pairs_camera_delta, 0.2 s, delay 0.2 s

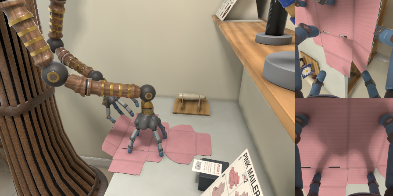R 4 234 1237, 2 91 40, 56 33 -76, 195, tips 0 -109 179, 110 1 179, 0 111 179, -110 1 179. L -124 97 1425, 62 76 21, -68 65 -35, 151, tips 0 86 179, 84 0 179, 0 -84 179, -85 0 179. Base. Camera 1490, -2 -92 -40

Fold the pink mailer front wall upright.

R: position x=-3 y=+7 z=+3 rotation rx=-0.3 ry=-0.3 rz=-0.3 thumb thumb_x=+0 thumb_y=+1 thumb_z=+0 index index_x=+0 index_y=-2 index_z=-1 middle middle_x=+0 middle_y=-3 middle_z=+1 ring ring_x=+2 ring_y=-2 ring_z=+0 | L: position x=+47 y=-31 z=-25 rotation rx=-0.5 ry=-0.6 rz=-0.5 grip=-2 thumb thumb_x=+0 thumb_y=-3 thumb_z=+0 index index_x=+0 index_y=+0 index_z=+0 middle middle_x=+0 middle_y=+0 middle_z=+0 ring ring_x=+0 ring_y=+0 ring_z=+0 | base forward=+0 left=+0 turn_left=+0.0
